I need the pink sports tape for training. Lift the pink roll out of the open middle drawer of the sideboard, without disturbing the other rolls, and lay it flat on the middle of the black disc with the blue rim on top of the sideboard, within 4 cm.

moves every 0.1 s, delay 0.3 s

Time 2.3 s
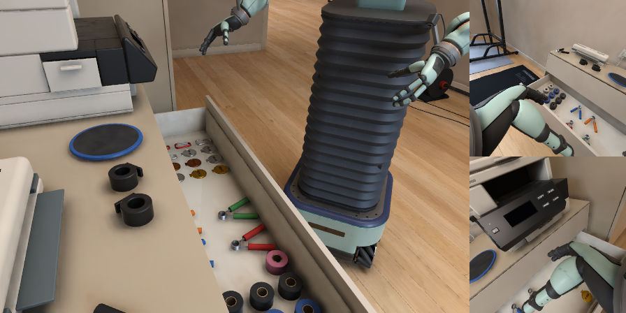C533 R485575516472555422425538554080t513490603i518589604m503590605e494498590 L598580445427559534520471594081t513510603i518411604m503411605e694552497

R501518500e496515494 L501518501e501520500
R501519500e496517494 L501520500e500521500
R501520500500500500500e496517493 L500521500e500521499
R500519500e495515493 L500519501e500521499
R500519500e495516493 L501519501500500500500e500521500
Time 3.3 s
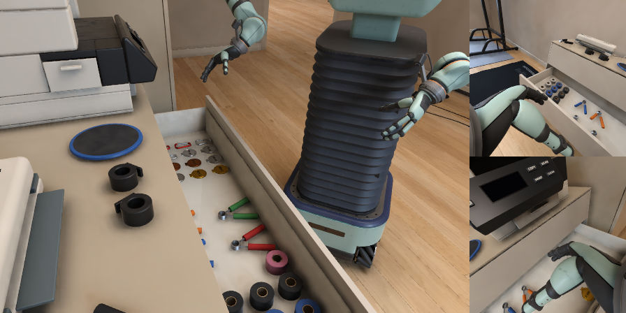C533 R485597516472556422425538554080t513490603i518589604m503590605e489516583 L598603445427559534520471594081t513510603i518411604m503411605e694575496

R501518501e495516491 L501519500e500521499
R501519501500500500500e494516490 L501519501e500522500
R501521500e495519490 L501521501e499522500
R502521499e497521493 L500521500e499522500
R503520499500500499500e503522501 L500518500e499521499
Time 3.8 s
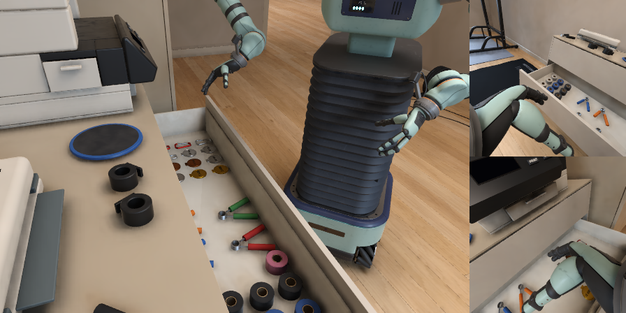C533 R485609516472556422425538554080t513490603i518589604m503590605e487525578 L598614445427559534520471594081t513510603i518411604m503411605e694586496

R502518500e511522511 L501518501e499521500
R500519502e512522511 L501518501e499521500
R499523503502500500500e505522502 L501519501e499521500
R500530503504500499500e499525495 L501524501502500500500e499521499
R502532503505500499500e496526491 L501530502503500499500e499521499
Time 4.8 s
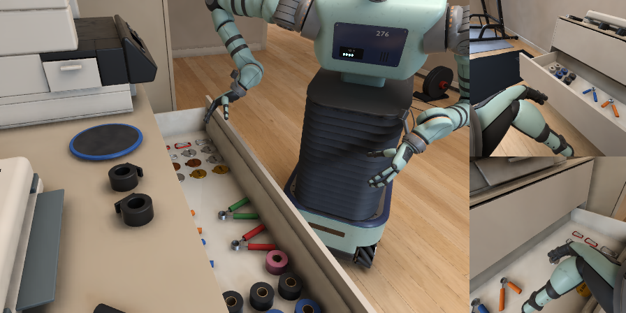C533 R486638517474563426427537557080t513490603i518589604m503590605e487548575 L598641446428559537519466592081t513510603i518411604m503411605e694609497

hold
hold
hold
hold
hold
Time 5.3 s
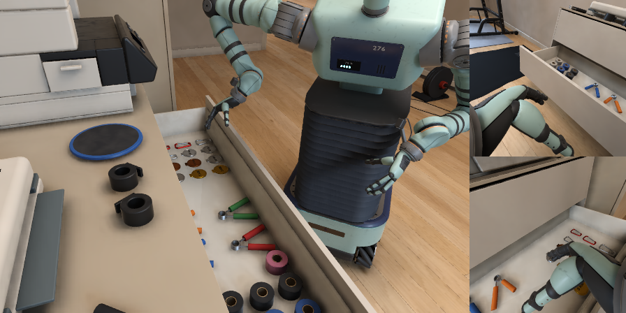C533 R486643518475565428427536558080t513490603i518589604m503590605e485552571 L598646447429559538519464591081t513510603i518411604m503411605e694615497

R500502497t500501500
R500506491500498502500t500512503i500493502m500496501
R500511484500494505500t500502501i500498501m500498500
R500515477499489508500t500511502i500494501m500496500
R501517472498482511500t500497500i500501500
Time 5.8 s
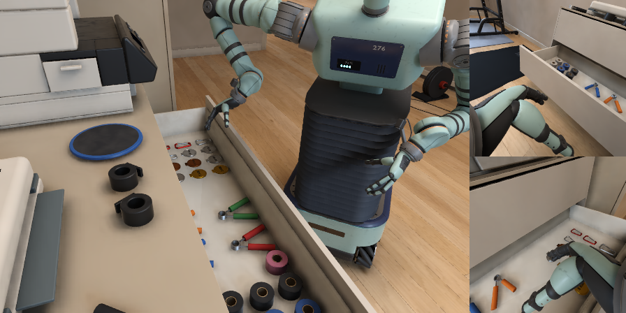C533 R486643517475565428427536558080t513490603i518589604m503590605e485554571 L598646446429559538519464591081t513510603i518411604m503411605e693615496

R501517470499477513500m500499500
R502517468499475513500
R504516466499474513500
R505515463500473511500
R507514459500473510500
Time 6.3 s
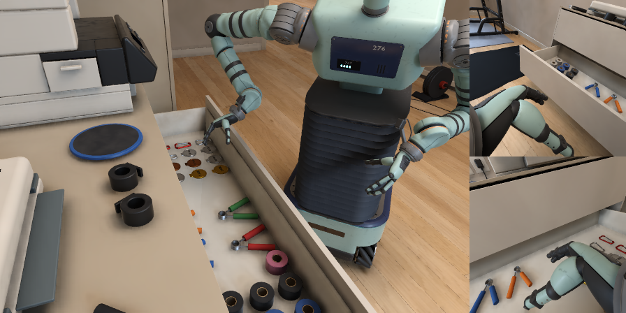C533 R486653502486559421407520532078t513495604i518586605m503586605e486570571 L598646446429559538519464591081t513510603i518411604m503411605e693615496

R509513455500473508500
R512511452500472506500
R514508451499473505500
R517506451498474504500
R520504451498474505500
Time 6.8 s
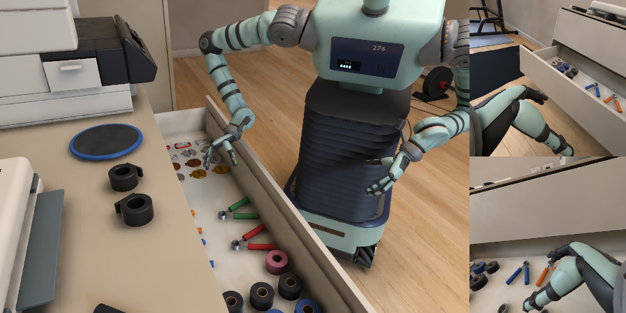C533 R491661481512558419401503487080t513493604i518586605m503586606e481582559 L598647446429559538519464591081t513510603i518411604m503411605e693615496

R521502452497474507500
R522502455497473509500
R522503459498473511500
R520504464498474513500
R519505468498475514500
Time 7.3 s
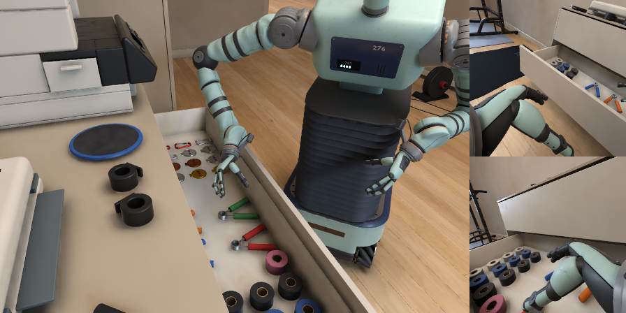C533 R501665454543558431419490442080t513493604i518586605m503586606e477591543 L598647446429559538519464591081t513510603i518411604m503411605e693615497

R518506472499476515500
R517507475499476517500
R516508478499477517500
R516510481500477517500
R515511483499477518500
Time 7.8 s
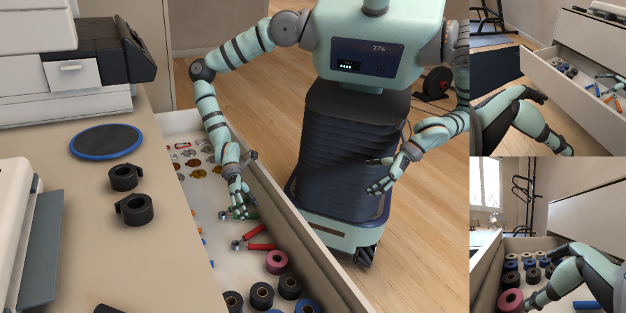C533 R514669434555570455465470411080t513493604i518586605m503586606e475596524 L598647446429559538519464591081t513510603i518411604m503411605e694615497

R515512485499477518500
R514512487499477517500
R513513488498477518500
R513514490497478518500
R513515491497479517500
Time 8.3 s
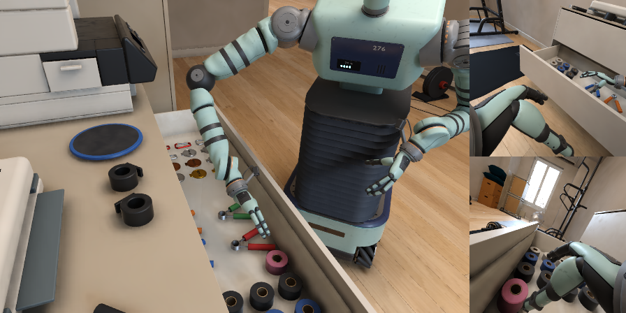C533 R522677425544586475518465408080t513493604i518586605m503586606e475595503 L598647446429559538519464591081t513510603i518411604m503411605e694615497

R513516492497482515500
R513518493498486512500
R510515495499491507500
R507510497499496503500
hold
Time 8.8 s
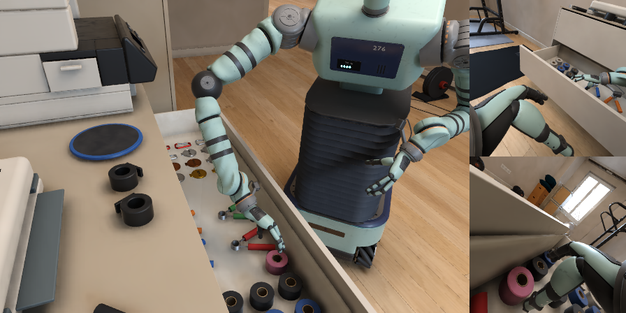C533 R528687420524596483560472425080t513493604i518586605m503586606e481593483 L599647446429559538519464591081t513510603i518411604m503411605e694615497

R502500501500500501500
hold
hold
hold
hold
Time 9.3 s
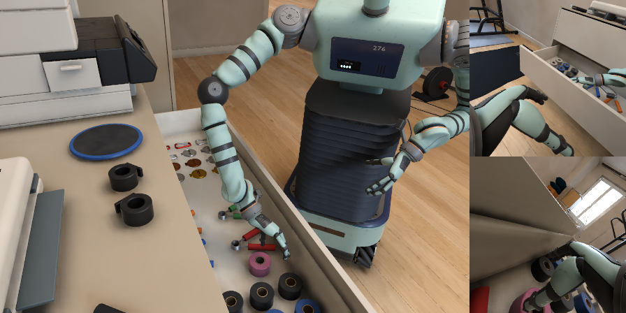C533 R530691418520597484566474430080t513493604i518586605m503586606e486596478 L599647446429559538519464591081t513510603i518411604m503411605e694615497

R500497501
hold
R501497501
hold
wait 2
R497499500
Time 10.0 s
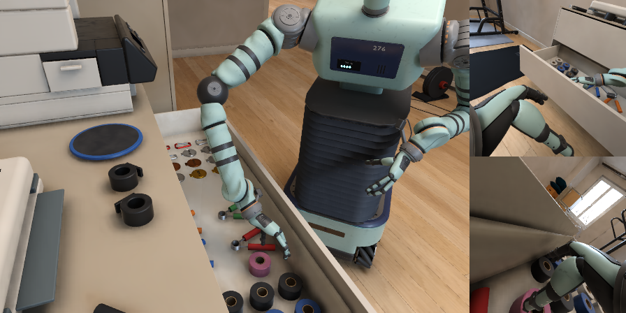C533 R531691418520597484566474429080t513493604i518586605m503586606e486595478 L599647446429559538519464591081t513510603i518411604m503411605e694615497

R494499500499500501500
R492499500497501503500
R490500500495502505500
R487501500493503507500
R486503500492503508500
R488506500492502508500
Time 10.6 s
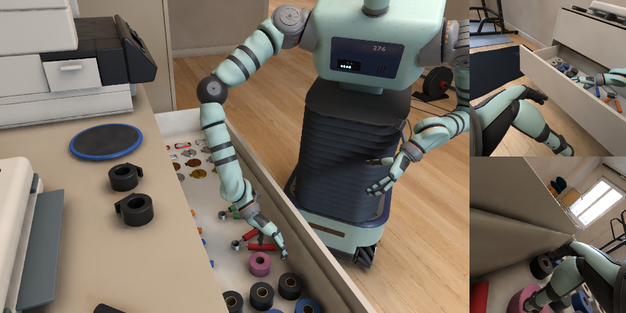C533 R528691418518597482566474430080t513493604i518586605m503586606e485596480 L599647446429559538519464591081t513510603i518411604m503411605e694615497

R491509501493502507500
R495513501496502505500
R499515501
R501514500
R502513500t500504501i500499500m500498500
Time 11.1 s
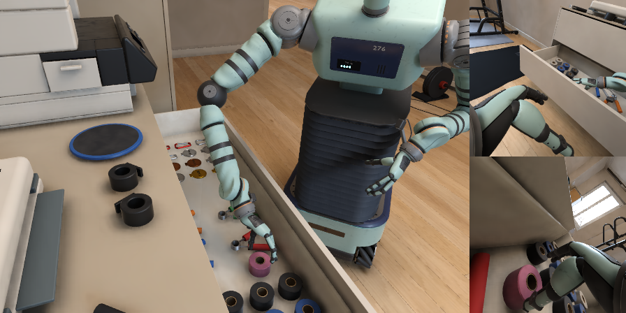C533 R521695417504595469567474430080t513493604i518586605m503586606e485603490 L599647446429559538519464591081t513510603i518411604m503411605e694615497

R501510501t500510501i500493500m500492500
R500506501t500513500i500490500m500489500
R500502500m500489500
Rt500498500i500501500m500500499
Rt500506501i500500501m500499500
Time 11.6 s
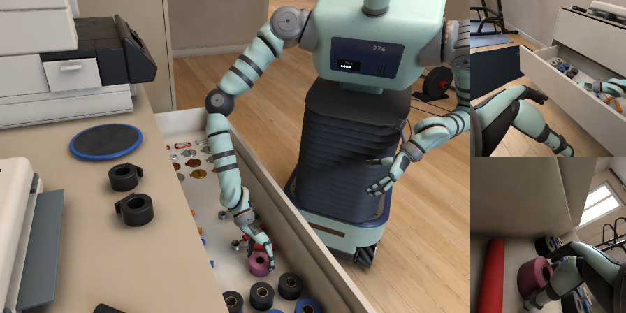C533 R521702417502595467567474430077t513495604i518584606m503585606e491609489 L599647446429559538519464591081t513510603i518411604m503411605e694615497

Rt501515501i500494501m500497500
Rt501522500i499488501m500493500
R501495501
R501490501t501520499i499489500m500492499
R501483501t501519499
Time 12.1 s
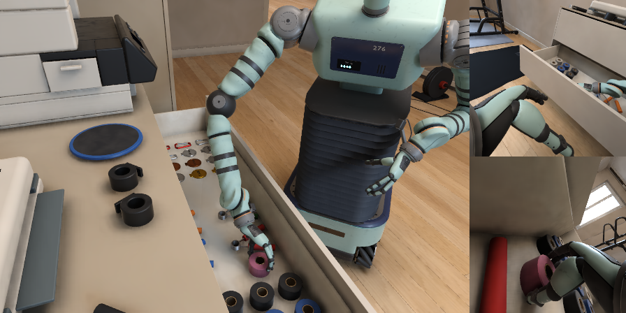C533 R521704417502595467566474430065t513502605i518579606m503579605e491609489 L599647446429559538519464591081t513510603i518411604m503411605e694615497

R500476501
R500469500
R500465500
R500467501
R499472501
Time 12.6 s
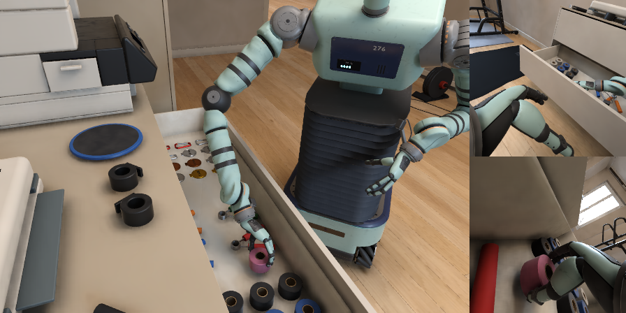C533 R521699417502595468566475430061t513503605i517577606m503578605e487606491 L599647446429559538519464591081t513510603i518411604m503411605e694615497

R499481500
R500488500
hold
hold
hold
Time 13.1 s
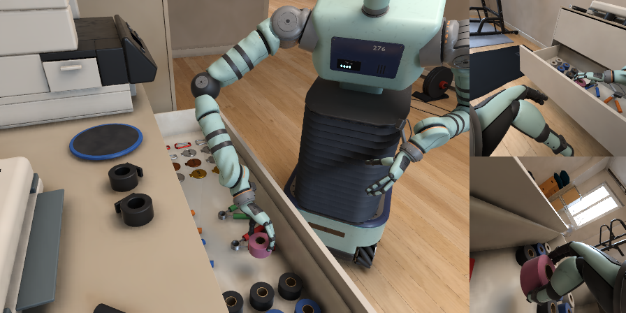C533 R520683417502595467566475430061t513503605i517577606m503578605e479598496 L599647446429559538519464591081t513510603i518411604m503411605e694615497

R499493501
R496486501t499519499i500490501m501493500
R493477501
R490468502500499500500
R487458504500498499500
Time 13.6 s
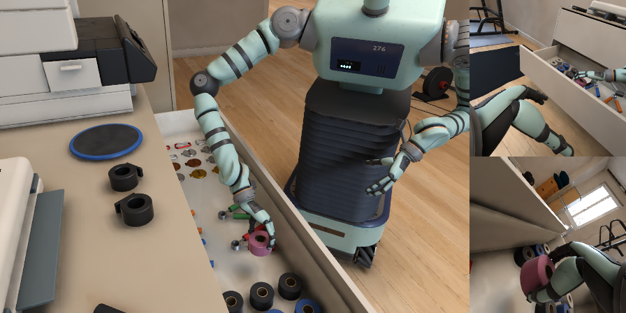C533 R520681417502595467566475430061t513503605i517577606m503578605e478597497 L599647446429559538519464591081t513510603i518411604m503411605e694615497

R484451505500497499500
R483448506
R483447506500500500500
R484447506500503500500
R484447507500506500500t502519499m500492500
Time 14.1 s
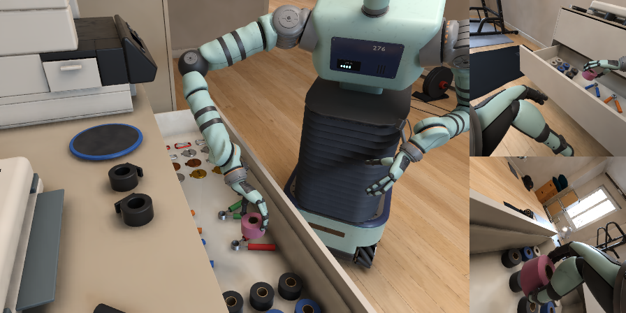C533 R513662419503594467568474432061t512504605i518577606m504578605e470579498 L598647446429559538519464591081t513510603i518411604m503411605e694615497

R484447508501508500500
R485447508501511500500
R484448508500514500500
R483449508500516499500
R481450508500519499500
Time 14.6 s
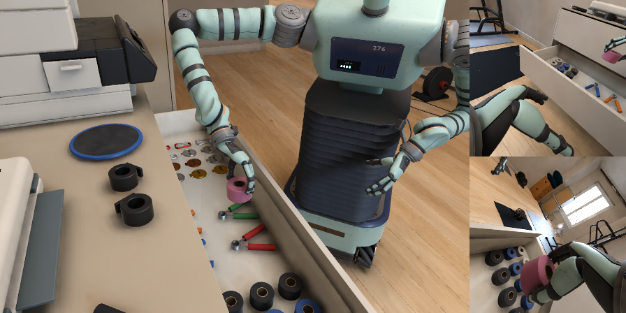C533 R503634422500594467563474427061t512503605i518577606m503578605e465553506 L598647446429559538519464591081t513510603i518411604m503411605e694615497

R479451508500521500500
R474453508500523501500
R469456508500524500500
R463464510500524500500
R458471512500525501500
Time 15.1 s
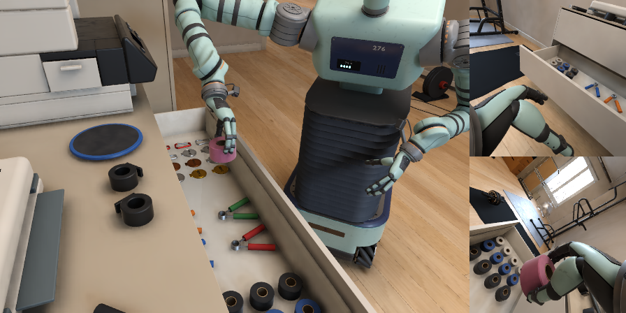C533 R492606426490595469535474410061t513503605i518577606m503578605e467540524 L598647446429559538519464591081t513510603i518411604m503411605e694615497

R454477513500525501500
R452482514500525500500
R450486514500524500500
R449489513500524501500
R449492511500523501500
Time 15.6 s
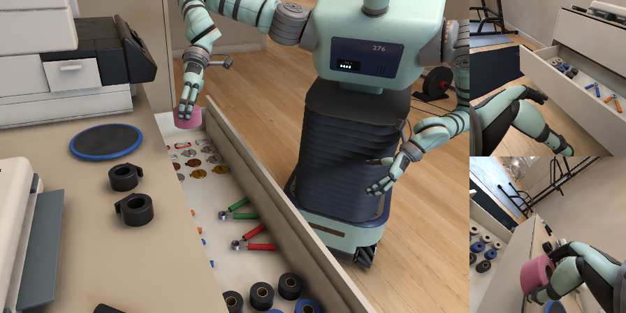C533 R471589432477595477491475404061t513503605i518577606m503578605e471536536 L598647446429559538519464591081t513510603i518411604m503411605e694615497

R449494507500522501500
R452498500501521501500
R457503494501519501500
R466511491500516501500
R474518490500513502500e493508471
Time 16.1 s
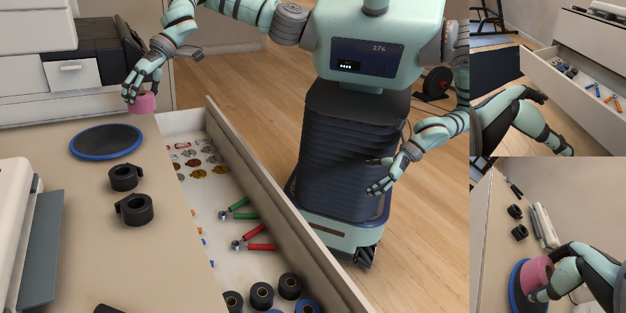C533 R442584439471595489450475417061t513503605i518577606m503578605e472535537 L598647446429559538519464591081t513510603i518411604m503411605e694615497

R482522492501508502500e494506475
R490521493
R495519496500500501500 L501498501
R497517497
R499514498
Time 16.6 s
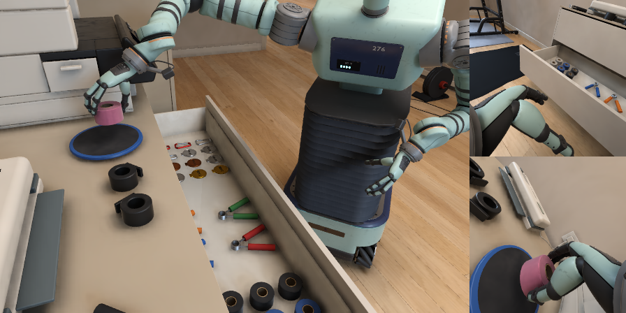C533 R425591435469595498429475434061t513503605i518577606m503578605e468539524 L598647446429559538519464591081t513510603i518411604m503411605e694615497

R499510499
R500506500
R501504500
hold
hold
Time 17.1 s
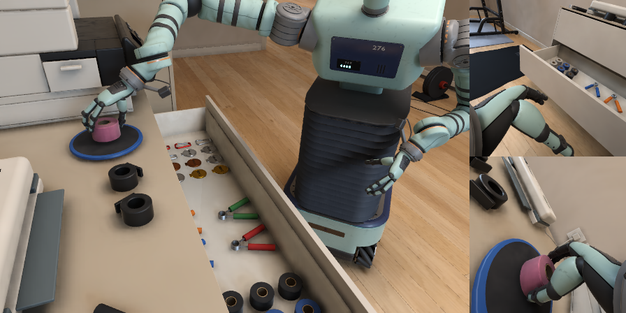C533 R422601433468595498429475434061t513503605i518577606m503578605e467541520 L598647447429559538519464591081t513510603i518411604m503411605e694615497

hold
Rt501510500i500495500m500496500
Rt501500500i500499500m500499500
Rt500499500i500501500m500501500
Rt500499500i500502500m500502500
Rt500498500m500502500
Rt500498500i500502500m500503500
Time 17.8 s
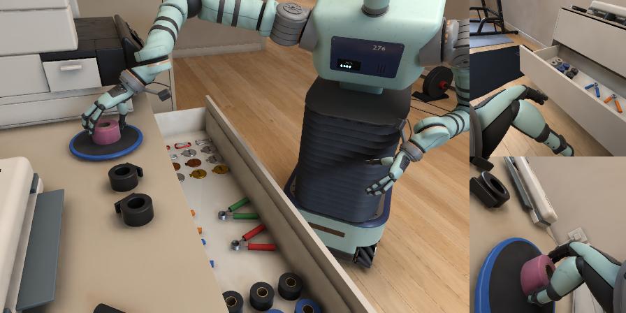C533 R422602433468595498429475434064t512502605i518578606m503579605e467542519 L599647447429559538519464591081t513510603i518411604m503411605e694615497

Rt501494500i500505500m500505500
Ri500505500
R501498500t500496500
Rt500498500
R501496501t500495499i500504499m500505500
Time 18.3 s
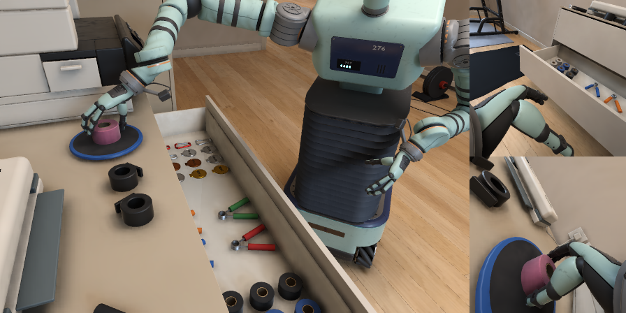C533 R422602433468595498429475434074t512497605i518584606m503584605e467542519 L598646447429559538519464591081t513510603i518411604m503411605e694615497

R501492501
R502485501t500496499
R503478502
R507470504
R512462508
R518460512
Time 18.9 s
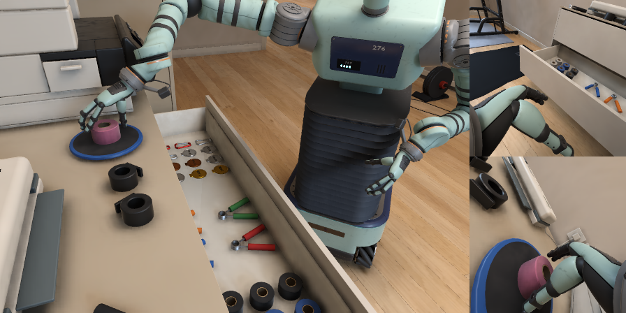C533 R422600433468595498429475434080t513490604i518588605m503589605e467541520 L598646447429559538519464591081t513510603i518411604m503411605e694615497

R523464516
R524471516
R522478515
R517486512
R512491508
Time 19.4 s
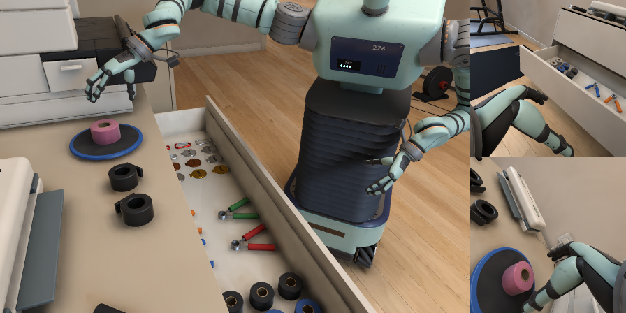C533 R430582438468595498430474434080t512490603i518588605m503590605e469536529 L598646447429559538519464591081t513510603i518411604m503411605e694615497

R507495505
R503497502
hold
hold
hold
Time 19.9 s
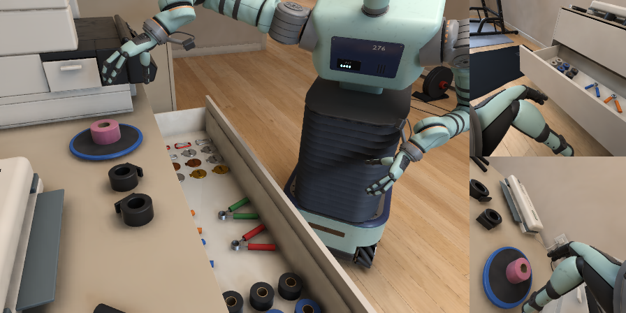C533 R437575444468595498430474434080t512490603i518588605m503590605e471535536 L598646447429559538519464591081t513510603i518411604m503411605e694615497

hold
R502497500
hold
hold
hold
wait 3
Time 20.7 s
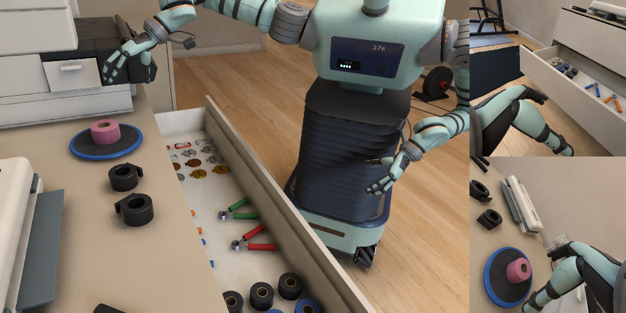C533 R438575444468595498429475434080t512490603i518588605m503590605e471535536 L598646447429559538519464591081t513510603i518411604m503411605e694615497

hold
hold
hold
hold
hold
